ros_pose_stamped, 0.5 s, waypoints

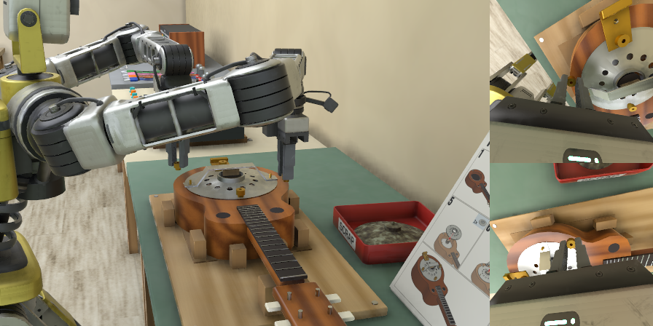R 466 -186 110, 0 -1 -100, -23 -97 1, 16. L 313 -11 108, -1 1 -100, 58 -82 -1, 16. Base. Camera -146 -1092 485, 47 82 -31, 87 -50 0
right_pose: {position: {x: 0.4662, y: -0.1860, z: 0.1101}, orientation: {x: 0.994, y: -0.114, z: 0.000, w: 0.003}}
right_gripper: {position: 0.0157}
left_pose: {position: {x: 0.3130, y: -0.0114, z: 0.1082}, orientation: {x: -0.953, y: -0.302, z: 0.002, w: 0.004}}
left_gripper: {position: 0.0163}
base: {forward: 0.0000, left: 0.0000, turn_left: 0.000}

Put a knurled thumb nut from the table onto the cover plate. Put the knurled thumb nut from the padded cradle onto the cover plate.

right_pose: {position: {x: 0.4738, y: -0.1187, z: 0.1159}, orientation: {x: 0.993, y: 0.122, z: 0.000, w: 0.001}}
right_gripper: {position: 0.0000}
left_pose: {position: {x: 0.3116, y: -0.0726, z: 0.1152}, orientation: {x: -0.992, y: -0.126, z: 0.002, w: -0.001}}
left_gripper: {position: 0.0000}
base: {forward: 0.0002, left: 0.0001, turn_left: 0.000}
